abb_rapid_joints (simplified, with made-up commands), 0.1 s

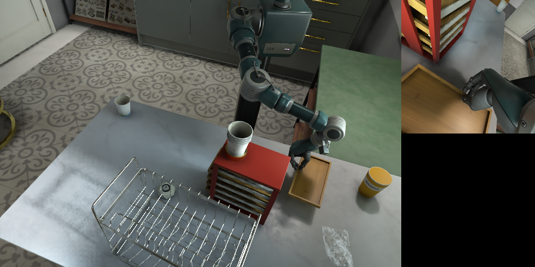R joints 75 -1 -92 59 -108 103 2, 566 64 71, 21 16 -96, -45 -86 -24, 1, tips 15 37 124, 23 54 125, 3 54 124, -10 40 61, -21 38 54. Torso joints 786. Base. Camera 1220 -389 947, -69 5 -73, 3 100 5
MoveAbsJ [74.8,-1.3,-92.5,59.0,-108.1,103.4,1.7], v10, fine, tool0;
g_MoveTo 1.3;
Set_thumb [15.4,37.4,124.1];
Set_index [23.5,53.9,124.9];
Set_middle [3.1,53.7,124.5];
Set_ring [-9.8,40.1,60.7];
Set_little [-20.6,38.4,54.3];
Set_torso [786.4];
Set_base [0.0,0.0,0.0];

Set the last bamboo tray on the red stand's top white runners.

MoveAbsJ [75.3,1.3,-92.6,64.5,-108.0,104.1,1.9], v300, fine, tool0;
g_MoveTo 0.0;
Set_thumb [19.2,72.0,106.2];
Set_index [20.3,38.0,117.4];
Set_middle [5.1,38.8,116.3];
Set_ring [-10.0,40.2,60.8];
Set_little [-20.1,38.4,54.0];
Set_base [0.0,-0.1,0.0];
